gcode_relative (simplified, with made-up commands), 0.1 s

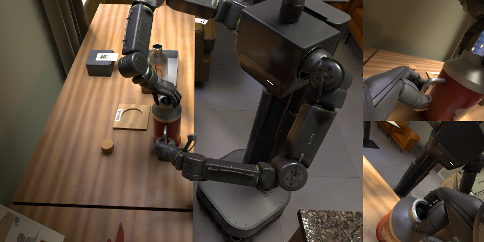R 432 -126 218, 0 -1 -100, -90 43 -1, 47, tips 13 13 104, 18 74 105, 3 73 105, -10 68 102, -23 68 92. L 479 -54 111, -50 -71 -50, -82 58 0, 12, tips 13 -27 104, 18 -52 105, 3 -52 105, -11 -52 102, -23 -54 91. Base. Camera 823 533 964, -39 -55 -74, -83 56 2

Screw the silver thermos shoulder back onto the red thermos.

T1 G91 G1 X-0.5 Y-0.7 Z-1.4 A-0.1 B0.0 C-10.7 S32.4
T1 M100 (little) 0.0 -1.3 0.0
T2 G91 G1 X-0.3 Y-0.3 Z0.1 A0.0 B0.0 C0.0 S12.1
